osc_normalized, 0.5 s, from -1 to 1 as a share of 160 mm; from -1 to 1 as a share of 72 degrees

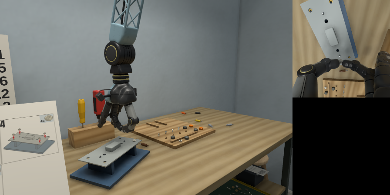R 704 -99 101, 0 0 -100, 93 -38 0, 6, tips 0 -17 158, 30 113 166, 0 12 161, -30 111 167. Camera 296 537 349, 43 -89 -17, -90 -43 -2

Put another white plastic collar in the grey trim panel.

[0.137, 0.751, -0.018, -0.001, 0.002, 0.131, 1.00, 0.000, 0.000, 0.000, 0.000, 0.000, 0.000, 0.000, 0.000, 0.000, 0.000, 0.000, 0.000]
